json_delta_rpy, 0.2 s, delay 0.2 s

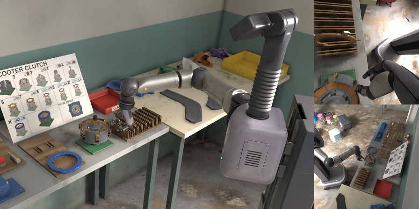R 551 -267 105, 69 0 -73, -73 -1 -69, 10, tips 13 23 104, 13 56 106, 5 37 62, -8 34 55. Base. Camera 219 1015 919, 12 -88 -47, -98 -18 10

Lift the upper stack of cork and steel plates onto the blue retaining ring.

{"arm": {"position": {"x": 0.3, "y": 0.6, "z": -0.5}, "rotation": {"roll": 0.2, "pitch": -0.3, "yaw": -0.3}}}
